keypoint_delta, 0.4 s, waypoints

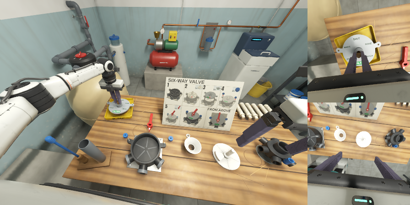R 335 307 119, 0 100 0, 99 0 -16, 128. L -245 499 491, 0 100 0, 99 0 -12, 17. Base. Head 9 46. Camera 587, 0 72 69, 100 0 0

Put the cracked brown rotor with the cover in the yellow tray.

R500500500 L499504500537500494463500504 B500500500
